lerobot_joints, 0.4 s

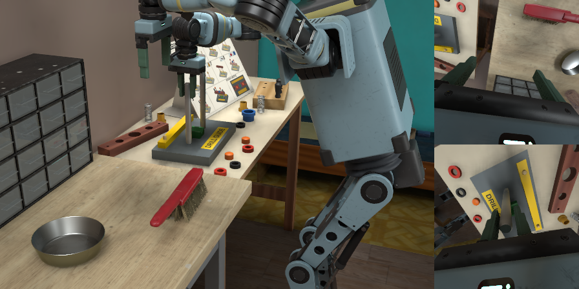R joints 104 -1 -79 75 80 -99 171, 485 71 212, 0 0 -100, 99 -10 0, 28. L joints 9 122 23 101 122 -91 22, 408 438 404, 0 0 -100, 0 100 0, 110. Torso joints 454. Base. Camera -208 1658 786, 32 -86 -40, -94 -35 0
{"right_j1.pos": 103.8, "right_j2.pos": -1.4, "right_j3.pos": -78.9, "right_j4.pos": 75.1, "right_j5.pos": 80.4, "right_j6.pos": -99.2, "right_j7.pos": 170.9, "right_grip.pos": 26, "left_j1.pos": 8.6, "left_j2.pos": 122.2, "left_j3.pos": 22.9, "left_j4.pos": 101.2, "left_j5.pos": 122.5, "left_j6.pos": -91.4, "left_j7.pos": 21.7, "left_grip.pos": 100, "t1.pos": 454.3, "forward.pos": 0.0, "left.pos": 0.0, "turn_left.pos": 0.0}

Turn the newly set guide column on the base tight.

{"right_j1.pos": 103.9, "right_j2.pos": -1.4, "right_j3.pos": -79.0, "right_j4.pos": 75.2, "right_j5.pos": 80.6, "right_j6.pos": -99.1, "right_j7.pos": 160.3, "right_grip.pos": 26, "left_j1.pos": 8.6, "left_j2.pos": 122.2, "left_j3.pos": 22.9, "left_j4.pos": 101.2, "left_j5.pos": 122.5, "left_j6.pos": -91.4, "left_j7.pos": 21.7, "left_grip.pos": 100, "t1.pos": 454.4, "forward.pos": 0.0, "left.pos": 0.0, "turn_left.pos": 0.0}
